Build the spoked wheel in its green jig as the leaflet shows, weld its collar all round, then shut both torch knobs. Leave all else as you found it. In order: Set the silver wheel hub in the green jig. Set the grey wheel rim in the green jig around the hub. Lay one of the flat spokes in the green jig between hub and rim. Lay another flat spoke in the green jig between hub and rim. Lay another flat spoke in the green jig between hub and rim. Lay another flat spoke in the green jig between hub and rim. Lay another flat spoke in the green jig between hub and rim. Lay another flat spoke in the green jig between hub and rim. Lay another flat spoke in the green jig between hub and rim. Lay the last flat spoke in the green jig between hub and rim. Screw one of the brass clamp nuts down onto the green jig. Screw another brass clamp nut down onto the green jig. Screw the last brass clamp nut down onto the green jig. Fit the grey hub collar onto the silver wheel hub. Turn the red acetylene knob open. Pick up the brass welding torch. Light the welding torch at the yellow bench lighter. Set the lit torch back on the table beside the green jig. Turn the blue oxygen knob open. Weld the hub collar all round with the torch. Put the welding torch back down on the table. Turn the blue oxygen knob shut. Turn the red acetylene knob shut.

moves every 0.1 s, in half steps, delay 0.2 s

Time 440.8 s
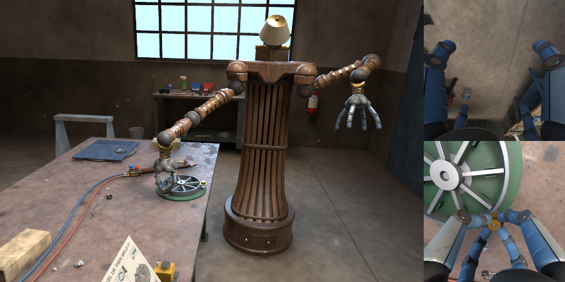C518 R440693621500600500438500421024t500479678i523498679m501522679r477501679e470620722 L703606645499595468573523564195t500610679i610500679m500390679r390500679e763524754

R503500503500596500500e511504491
R502500501501596498500
R502500501501596498500
R500500503498596499500
R500500503498596499500
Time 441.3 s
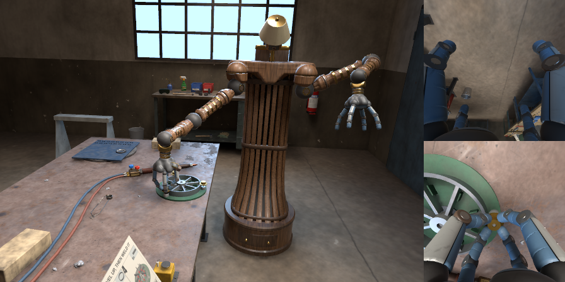C518 R440693621500600500401500512024t500479678i523498679m501523679r477501679e473623720 L703606645499595468573523564195t500610679i610500679m500390679r390500679e763524754

R502500501501598498500e513498491
R502500501500598500500
R502500501498592499500t500513493i478501487
R500500503498558499500t500508495i484501490m499484490r516499490
R500500503498520499500t500498498i496501496m499497496r503499496
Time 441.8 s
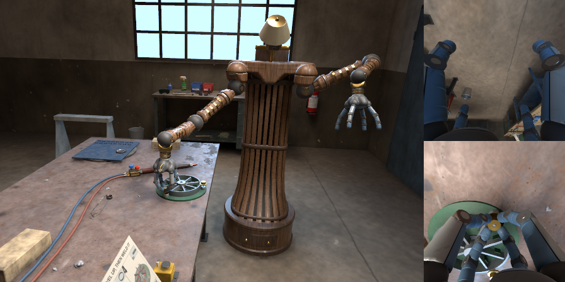C518 R440693621499600500443499582024t500479678i523499679m501523679r477501679e475625720 L703606645499595468573523564195t500610679i610500679m500390679r390500679e763524754

Rt500491501i506502500m499507500r493499500
Rt500490502i508502501m499509501r492499501
Ri509502501m499510502r491499502
Ri505500501m500505501r496500501
Rm500501500
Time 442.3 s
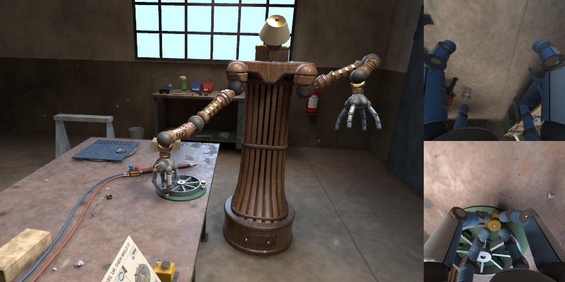C518 R440694621500600500458500591039t500470679i529500679m500529678r471500679e476626719 L703606645499595468573523564195t500610679i610500679m500390679r390500679e763524754

R500498500500496500500
R500496500500462500500i499500500
R500496503500422500500
R499498504500406500500e489482498
R500498503500404500500
